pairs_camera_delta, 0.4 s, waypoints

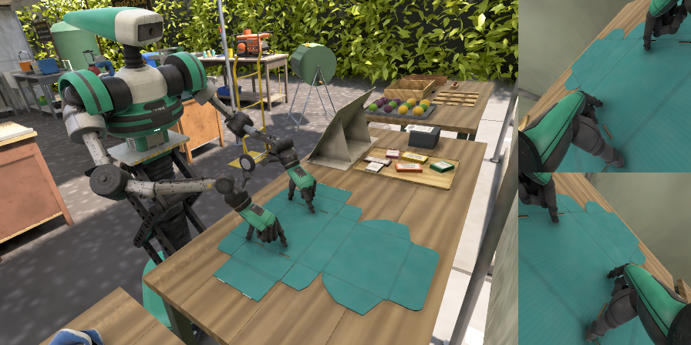R 23 207 912, 9 89 45, 92 10 -38, 73, tips 15 -13 123, 15 106 123, 6 44 74, -10 40 66, -21 39 59. L 151 113 1066, 9 89 45, -60 -31 74, 71, tips 15 13 123, 15 -104 124, 6 -44 74, -10 -40 66, -21 -39 60. Base. Camera 618, -9 -88 -46

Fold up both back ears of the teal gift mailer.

R: position x=-35 y=+3 z=+11 rotation rx=+0.1 ry=+0.0 rz=+0.1 grip=-2 thumb thumb_x=+1 thumb_y=+2 thumb_z=+0 index index_x=+1 index_y=+0 index_z=+0 middle middle_x=+0 middle_y=+0 middle_z=+0 ring ring_x=+0 ring_y=+0 ring_z=+0 little little_x=+0 little_y=+0 little_z=+0 | L: position x=-34 y=+2 z=+11 rotation rx=+0.1 ry=+0.0 rz=+0.1 grip=+2 thumb thumb_x=+1 thumb_y=-1 thumb_z=+0 index index_x=+1 index_y=-4 index_z=-1 middle middle_x=+0 middle_y=+0 middle_z=+0 ring ring_x=+0 ring_y=+0 ring_z=+0 little little_x=+0 little_y=+0 little_z=+0 | base forward=+0 left=+0 turn_left=+0.0
